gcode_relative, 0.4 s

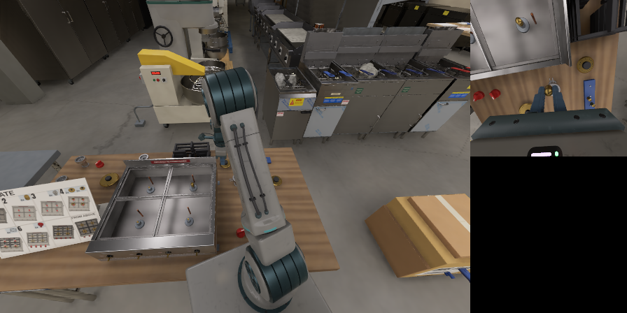R 563 -34 212, 1 0 -100, 92 -40 0, 15. Base. Head -21 46. Camera -2 121 854, 64 -25 -72, -36 -93 0

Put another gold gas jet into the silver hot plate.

G91 G1 X-33.0 Y43.9 Z0.2 A-0.1 B-0.1 C28.9 S0.0
